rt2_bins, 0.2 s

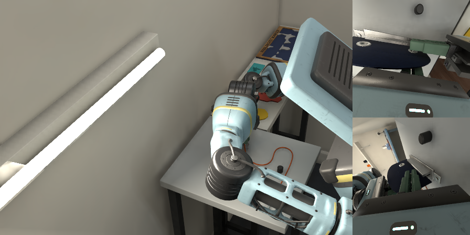R 531 -47 56, -16 92 -37, 0 -37 -93, 5. L 498 -43 63, 0 -17 -99, 0 -99 17, 5. Base. Camera 123 891 969, 44 -65 -63, -86 -50 -9

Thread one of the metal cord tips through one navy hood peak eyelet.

0 128 128 128 128 128 128 255 128 128 128 128 128 128 216 128 128 128
